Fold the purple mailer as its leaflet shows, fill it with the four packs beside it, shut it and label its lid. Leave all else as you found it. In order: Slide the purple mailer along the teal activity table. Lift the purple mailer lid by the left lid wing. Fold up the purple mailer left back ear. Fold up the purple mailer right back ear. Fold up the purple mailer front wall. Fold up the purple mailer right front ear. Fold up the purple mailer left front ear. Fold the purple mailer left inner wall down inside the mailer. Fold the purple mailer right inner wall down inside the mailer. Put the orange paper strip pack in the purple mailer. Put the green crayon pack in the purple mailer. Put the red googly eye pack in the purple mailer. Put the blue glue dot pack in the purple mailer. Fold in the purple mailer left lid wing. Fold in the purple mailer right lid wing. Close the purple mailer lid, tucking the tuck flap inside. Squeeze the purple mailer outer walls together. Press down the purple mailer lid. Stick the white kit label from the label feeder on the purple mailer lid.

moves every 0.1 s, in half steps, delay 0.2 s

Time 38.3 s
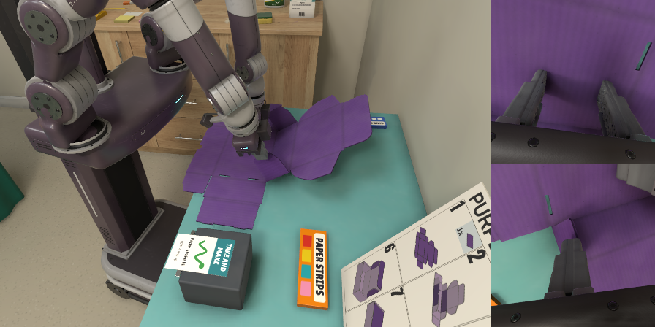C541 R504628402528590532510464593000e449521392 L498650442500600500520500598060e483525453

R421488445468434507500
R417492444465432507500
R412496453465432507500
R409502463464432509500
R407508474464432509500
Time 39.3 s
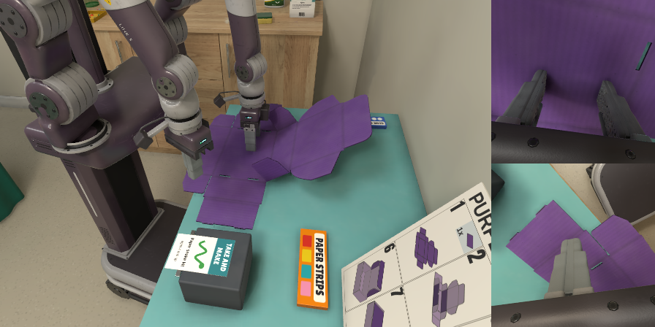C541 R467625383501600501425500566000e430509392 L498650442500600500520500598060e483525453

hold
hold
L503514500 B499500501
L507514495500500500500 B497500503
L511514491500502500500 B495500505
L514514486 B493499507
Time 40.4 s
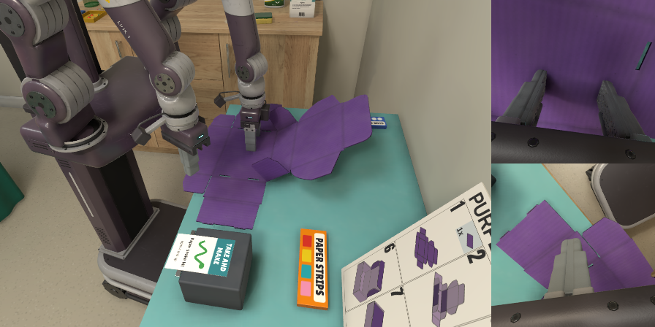C541 R464625386500600500423500564000e428509395 L498650443500600500520500598060e480527455

L530514468498506499500 B484499516
L531514466500506500500 B483498517
L529514465500506500500 B484498517
L529514465500506500500 B484499517
L528514466500506500500 B484499516
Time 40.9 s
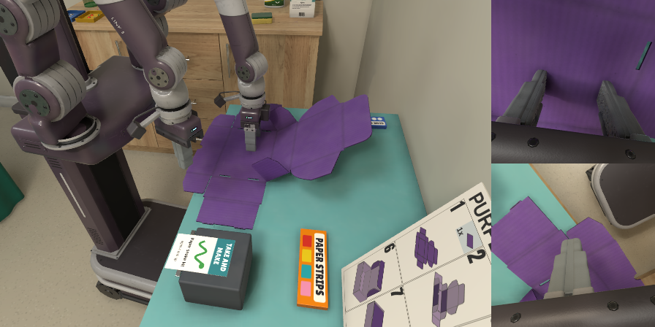C541 R460625392500600500419500559000e423509398 L499650443500600500520500598060e473530459

L527514471500506500500 B485499515
L524514471500506500500 B486499514
L522514474500504500500 B487499513
L519514477500504500500 B489499512
L515514482500504500500 B491499510
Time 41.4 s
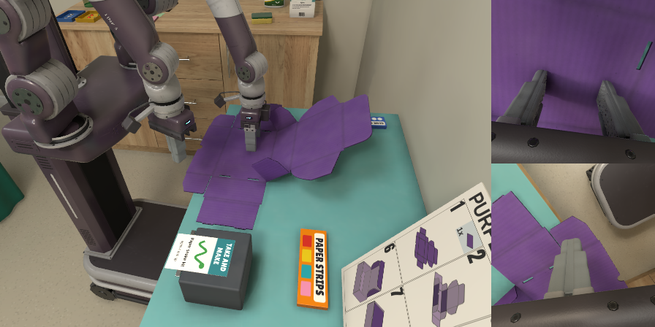C541 R456625397500600500416500554000e418509402 L499650442500600500521500598060e467534462

L512514486 B493499507
L508514491 B495499505
L502514494
L500514497
hold
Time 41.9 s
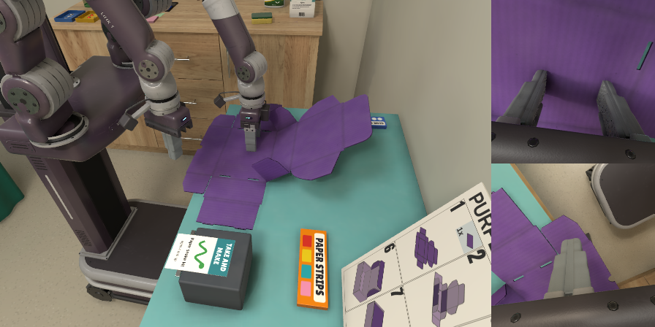C541 R453625400500600500415500552000e416509403 L499650442500600500520500598060e463537463

hold
hold
R496522536500482500500 L500512500500500500500
R492544572500466500500 L500520500
R490554590500458500500 L500524500
R491554586500460500500
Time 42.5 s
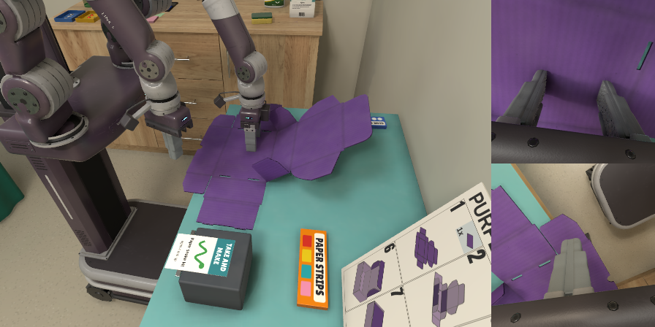C541 R453626402500600500412500548000e417510404 L499650442500600500520500598060e463537463

R495570571503470500500
R502580551503482500500
R503564528503492500500
R501540511
R500526500
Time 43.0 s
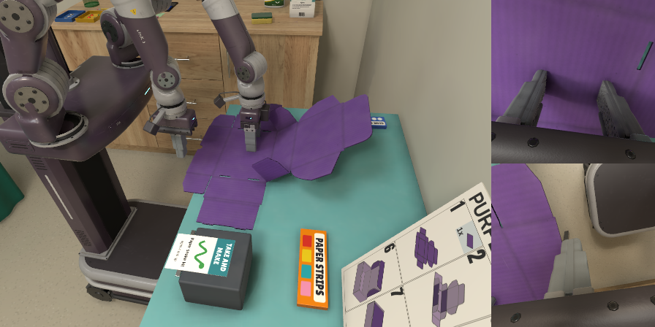C541 R451643422500600499402500521000e430520417 L499650442501600500520500598060e463537463

R501522498
R503514500
hold
hold
hold
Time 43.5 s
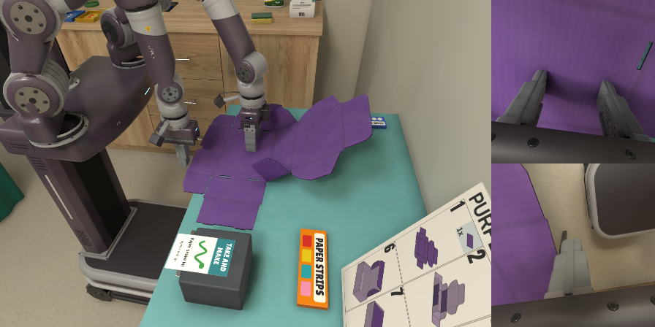C541 R451651423500600500402500520000e436526419 L499650442500600500520500598060e463537463

hold
hold
R504502498
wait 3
R503508500
R504516501
R511512499
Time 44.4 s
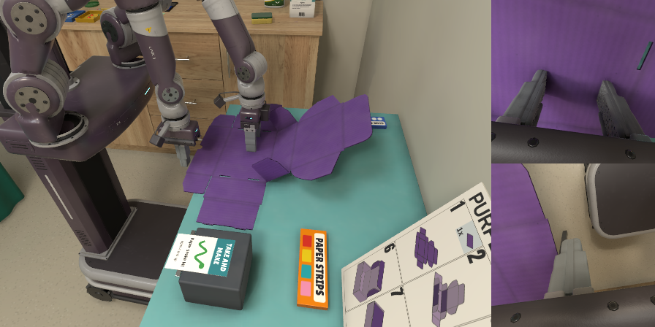C541 R451651423500600500402500520000e436526419 L499650442500600500521500598060e463537463

R515504497
R515500497
R511500496
R510500498
hold
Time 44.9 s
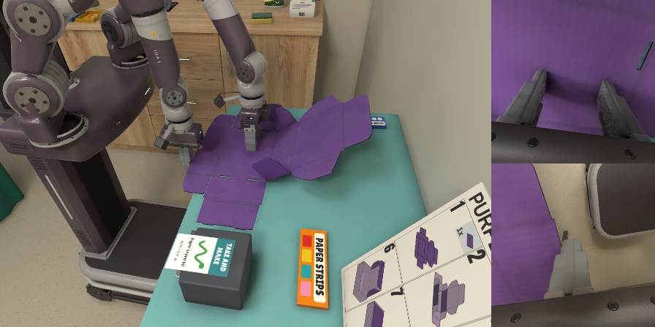C541 R453653423500600500402500520000e438528419 L499650442501600500520500598060e463537463

hold
R508498499
R508496499
R508490499
R508486499
R510480501
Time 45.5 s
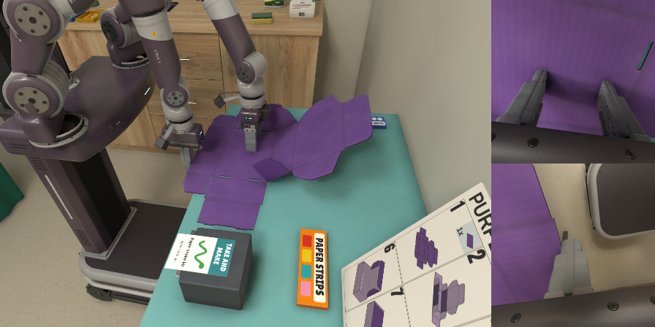C541 R454653423499600500402499520000e438528419 L499650442501600500520500598060e463537463

R511474499
R517468498
R520464498
R524464496503502497500
R528466495505502497500
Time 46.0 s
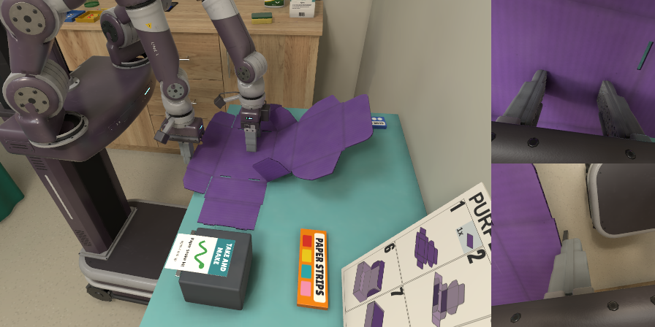C541 R455648423499600500402499520000e435524417 L499650442501600500520500598060e463537463

R533468491511500496500
R536472488514500496500
R537476487517504496500
R538480485517506496500
R540484484517508496500
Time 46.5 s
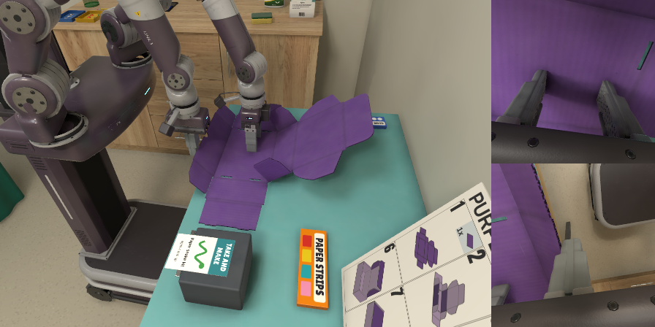C541 R461639421501600507402499520000e431519412 L499650442501600500519500598060e463537463

R541488482515508497500
R543496483510510498500
R543504486503510500500
R542506491502510501500
R540506492499510502500
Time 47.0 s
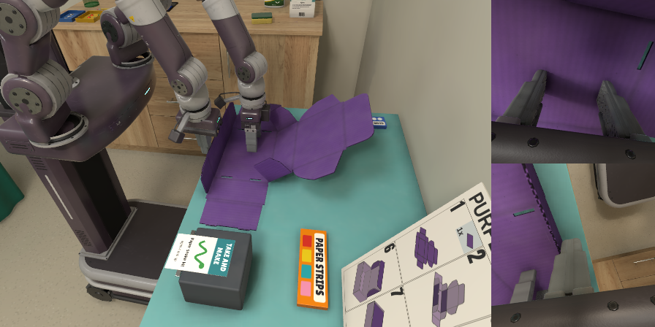C541 R470635418504598520403498525000e432520406 L499650442501600500519500598060e463537463

R538508492499510502500
R536512491500510500500
R535514493500510500500
R532516493500510500500
R529518493500510500500
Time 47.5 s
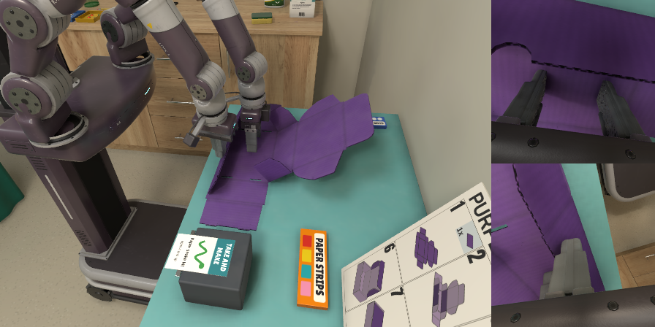C541 R479637416503598521406496533000e438524404 L499650442501600500519500598060e463537463

R525518495500510500500
R519514495
R512506495
R488484495
R463460495
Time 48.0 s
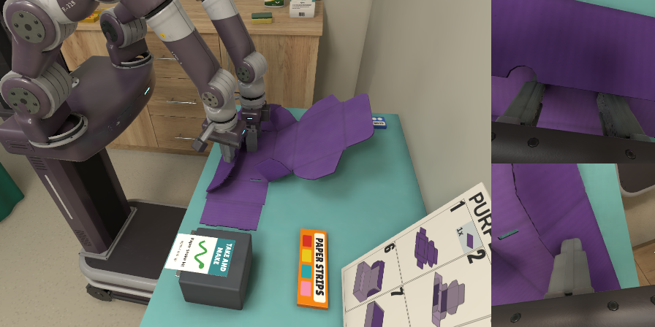C541 R483640415502598521408494539000e442528404 L499650442501600500519500598060e463537463

R441442490
R431438486500502497500
R428458471501506490500
R426482454501512483500
R427496444502514478500
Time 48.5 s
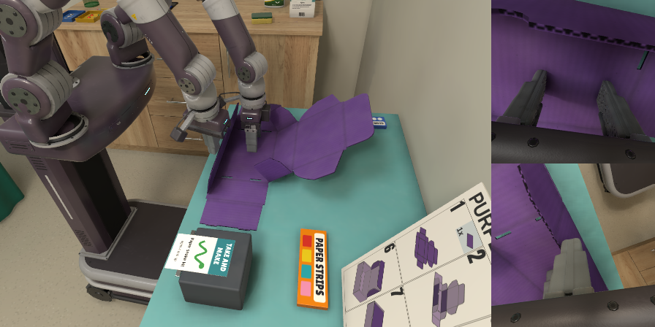C541 R473630413505598521408496540000e429518403 L499650442501600500519500598060e463537463

R431504445502514478500e426490480
R454530459501512483500
R479558475499508489500
R505576491
R520576501
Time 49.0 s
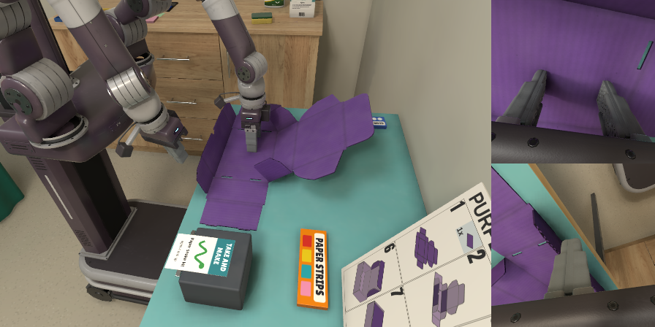C541 R456630401526594522414512550000e411514398 L499650442501600500519500598060e463537463

R517550504
hold
R502502501
hold
hold
